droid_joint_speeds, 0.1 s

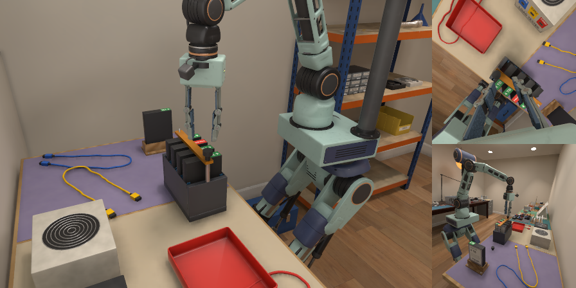R joints -9 19 17 93 -7 69 145, 478 176 242, 0 -2 -100, 89 -46 1, 45. Torso joints 311. Base. Camera 695 875 569, -30 -84 -44, -94 33 1

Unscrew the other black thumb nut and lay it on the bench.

[-0.14, 0.18, -0.03, 0.01, -0.01, -0.12, 0.43, 0.67, 0.000, 0.000, 0.000, 0.00]
